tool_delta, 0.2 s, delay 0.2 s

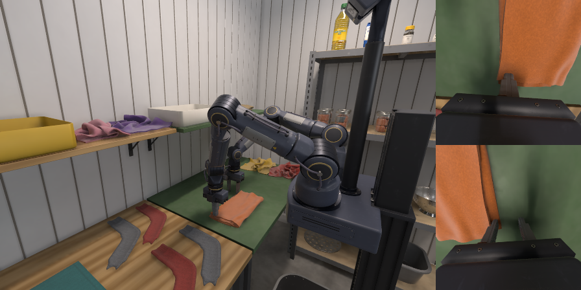R 91 566 1073, 0 100 -1, -82 0 58, 44. L -8 562 850, 0 100 0, 82 0 -58, 0. Base. Camera 585, 0 27 96, 100 -1 0

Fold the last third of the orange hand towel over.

R499500501500500500499 L491500501500500500500 B500500500
